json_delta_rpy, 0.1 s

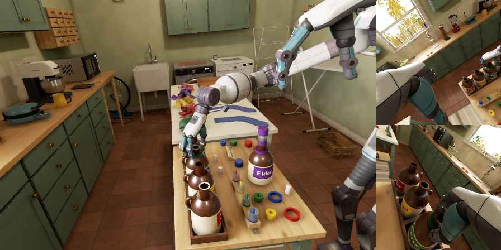R 883 -27 147, 1 0 -100, 77 64 0, 50, tips 22 21 154, 34 91 155, 9 91 155. L 650 378 550, 0 -1 -100, -100 0 0, 119, tips 22 14 152, 30 -130 154, 6 -130 154. Camera 925 804 664, -2 -91 -42, -100 6 -8

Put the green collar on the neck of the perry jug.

{"right": {"position": {"x": -0.1, "y": -0.4, "z": 0.9}, "index": {"index_x": 0.2, "index_y": 1.0, "index_z": 0.2}, "middle": {"middle_x": 0.0, "middle_y": 0.9, "middle_z": 0.4}}}
